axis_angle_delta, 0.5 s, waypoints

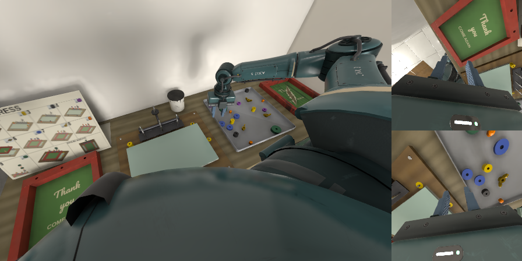R 423 -362 903, 0 0 -100, -44 -90 0, 35. L 317 351 1044, -1 1 -100, 71 -71 -1, 45. Base. Head -31 53. Camera 93 -38 1366, 52 -31 -80, -51 -86 0

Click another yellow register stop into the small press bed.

right position: -2.3 -9.6 -3.6; rotation: -0.04 0.06 -1.00 3.4
left position: 0.0 0.0 0.0
base: 0.0 0.0 0.0
